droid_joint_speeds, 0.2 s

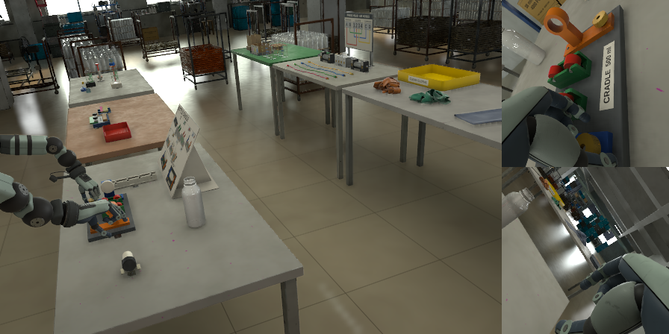R joints 159 24 14 134 6 35 -30, 517 -162 231, 47 5 -88, 85 27 46, 28, tips 12 11 104, 13 67 105, 6 36 62, -8 34 55. L joints 141 84 22 87 45 -33 -129, 418 457 34, 0 -3 -100, -64 77 -2, 30, tips 13 -10 105, 13 -68 106, 5 -37 63, -8 -34 55. Torso joints 667. Base. Camera 569 -1231 794, 27 88 -40, 94 -34 -10

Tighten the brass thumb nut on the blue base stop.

[0.00, 0.00, 0.00, 0.00, 0.00, 0.00, 0.00, 0.66, 0.000, 0.000, 0.000, 0.000, 0.000, 0.000, 0.000, 0.000, 0.000, 0.000, 0.000, 0.000, 0.11, -0.08, 0.00, -0.14, 0.13, 0.01, -0.05, 0.64, 0.000, 0.000, 0.000, 0.000, 0.000, 0.000, 0.000, 0.000, 0.000, 0.000, 0.000, 0.000, 0.000, 0.000, 0.000, 0.00]
